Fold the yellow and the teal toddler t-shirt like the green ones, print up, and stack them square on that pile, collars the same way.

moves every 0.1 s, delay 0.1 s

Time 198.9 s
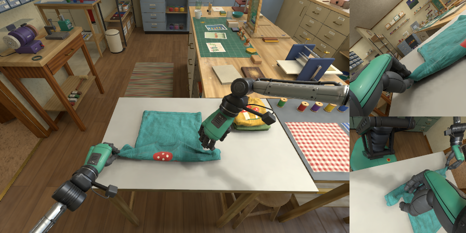C547 R539621332517597516419523447031t515524625i521570626m504570626r488569622l472572609e604540287 L440642331507585553489553416000t516460624i522448626m504454624r487453622l472451609e409593208 E500546

R489497508498517504500
R488497508498516504500
R488497508498517504500
R488497508498517504500
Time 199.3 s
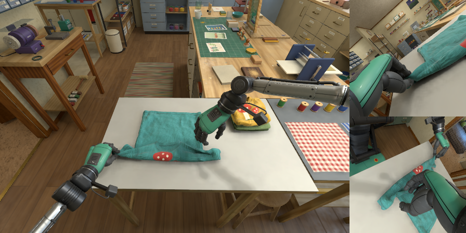C547 R534620335515599508407517467031t515524625i521570626m504570626r488569622l472572609e604541287 L440642331507585553489553416000t516460624i522448626m504454624r487453622l472451609e409593208 E500546

R488498508498517504500e498498502
R488499508498516504500
R489499508498516504500
R489499508498517504500
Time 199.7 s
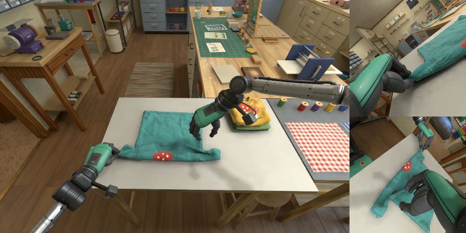C547 R529619338511599502401511490031t515524625i521570626m504570626r488569622l472572609e603541288 L440642331507585553489553416000t516460624i522448626m504454624r487453622l472451609e409593208 E500546

R489499507500517504500
R489500507501517503500
R489501507501517502500
R488501508501517502500
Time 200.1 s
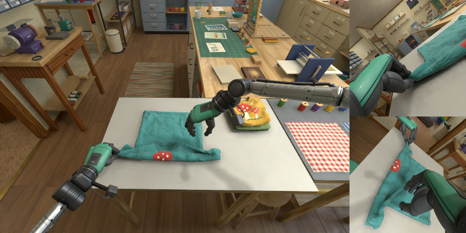C547 R524620341507600499401507514031t515524625i521570626m504570626r488569622l472572609e603541288 L440642331507585553489553416000t516460624i522448626m504454624r487453622l472451609e409593208 E500546

R487501508501517502500e496493504
R487502508501517502500e492491507
R487502508501517502500
R486502508501517502500
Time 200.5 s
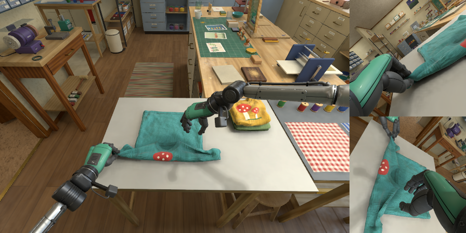C547 R519621344504600499407504537031t515524625i521570626m504570626r488569622l472572609e601539290 L440643331507585553489553416000t516460624i522448626m504454624r487453622l472451609e409593208 E500546

R486504508501517502500
R486503509501517502500
R487504508500516502500
R487503507500515502500
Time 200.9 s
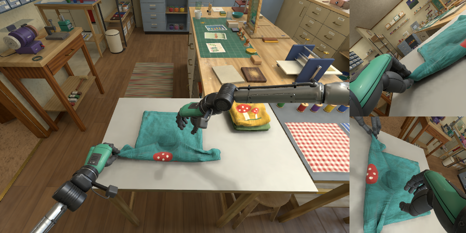C547 R513622348502600500419502558031t515524625i521570626m504570626r488569622l472572609e597538293 L440643331507585553489553416000t516460624i522448626m504454624r487453622l472451609e409593208 E500546

R490503506501512502500
R493501504501509501500e495501503
R497501502
hold
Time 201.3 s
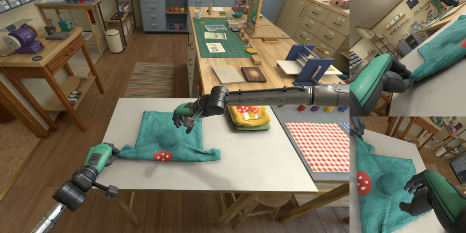C547 R510623350500600500429500570031t515524625i521570626m504570626r488569622l472572609e594539295 L440643331507585553489553416000t516460624i522448626m504454624r487453622l472451609e409593208 E500546

hold
hold
R499500500500503500500t500501500i500499500m500499500r500499500l500499500
R499501499500506500500
R498503499500509500500
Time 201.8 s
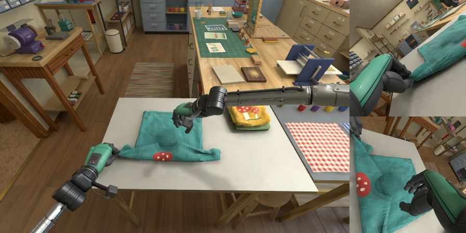C547 R509623350500600500431500572030t515524625i521569626m504569626r488569622l472571609e593539295 L440643331507585553489553416000t516460624i522448626m504454624r487453622l472451609e409593208 E500546

R499505499500512500500
R498506499500514500500
R498507499500516500500
R498507499500516501500
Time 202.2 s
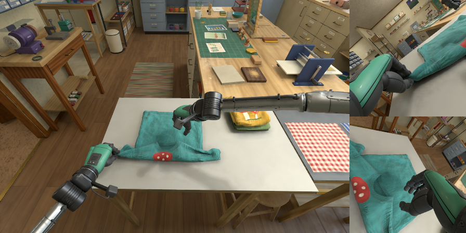C547 R509626350500600500444500583029t515525625i521569626m504569626r488568622l472571609e593543295 L440643331507585553489553416000t516460624i522448626m504454624r487453622l472451609e409593208 E500546

R498508499500516501500
R499510499500517500500e491510503
R499511499500517500500
R499511500500517500500
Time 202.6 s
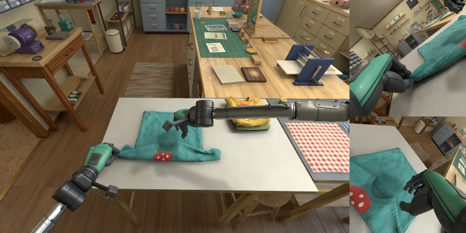C547 R508629349499600500465500594029t515525625i521569626m504569626r488568622l472571609e590548295 L440643331507585553489553416000t516460624i522448626m504454624r487453622l472451609e409593208 E500546

R499511500500516500500
R498511499500516500500
R499512499500515500500
R499514499499514500500
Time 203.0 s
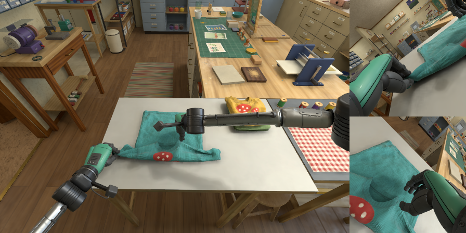C547 R508634349499600500488500599029t515525625i521569626m504569626r488568622l472571609e586553296 L440643331507585553489553416000t516460624i522448626m504454624r487453622l472451609e409593208 E500546

R500515499499513500500
R500515499499512499500
R500514499499511499500e488507502
R500512499499508500500
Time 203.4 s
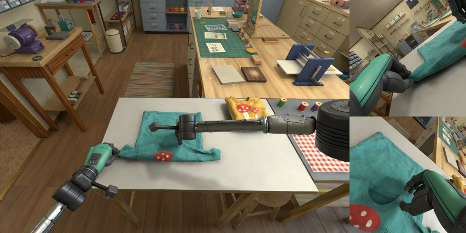C547 R508640349500600499506501600029t515525625i521569626m504569626r488568622l472571609e581558296 L440643331507585553489553416000t516460624i522448626m504454624r487453622l472451609e409593208 E500546

R500508500500506500500
R500504500
hold
R500500500500500500500
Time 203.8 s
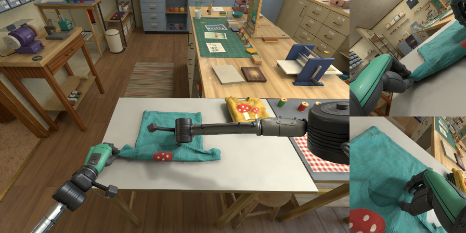C547 R508643349500600498513502599029t515525625i521569626m504569626r488568622l472571609e578560297 L440643331507585553489553416000t516460624i522448626m504454624r487453622l472451609e409593208 E500546

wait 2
R500501500
hold
R500501499
hold
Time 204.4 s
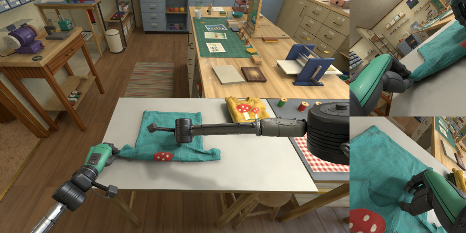C547 R508643349500600498513502599029t515525625i521569626m504569626r488568622l472571609e578561297 L440643331507585553489553416000t516460624i522448626m504454624r487453622l472451609e409593208 E500546

hold
hold
R500501500
R500502500
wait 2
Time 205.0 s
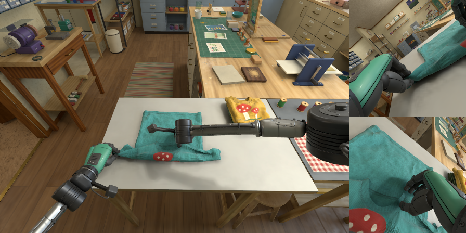C547 R508644349500600498513502599029t515525625i521569626m504569626r488568622l472571609e578561297 L440643331507585553489553416000t516460624i522448626m504454624r487453622l472451609e409593208 E500546

hold
R500500500
R500501500
hold
R500501500
hold
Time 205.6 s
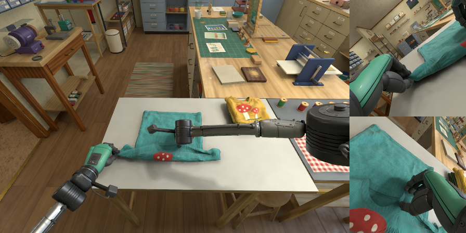C547 R508644349500600498513502599029t515525625i521569626m504569626r488568622l472571609e578561296 L440643331507585553489553416000t516460624i522448626m504454624r487453622l472451609e409593208 E500546

hold
hold
R500500500
R500501500
hold
Rt499501499
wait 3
R500500500502500500500
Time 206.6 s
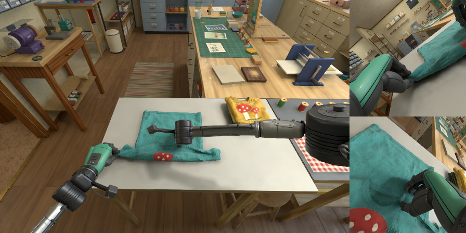C547 R508645349500600498513502599028t515525624i521569626m504569626r488568622l472571609e578561296 L440643331507585553489553416000t516460624i522448626m504454624r487453622l472451609e409593208 E500546

R500499500504500500500
R500498499505500499500
R500498499505500499500
hold
